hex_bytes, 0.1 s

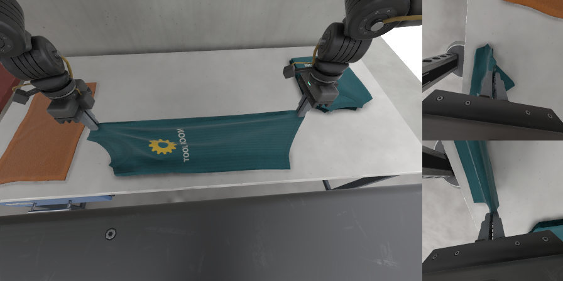R 280 435 334, 0 100 -10, -7 10 99, 4. L -350 435 285, 0 100 -9, -7 9 99, 5. Base. Camera 1443, 0 88 47, 100 0 0

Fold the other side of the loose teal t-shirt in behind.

8018728518287F6800F2C80486B84B828802801F17800800800
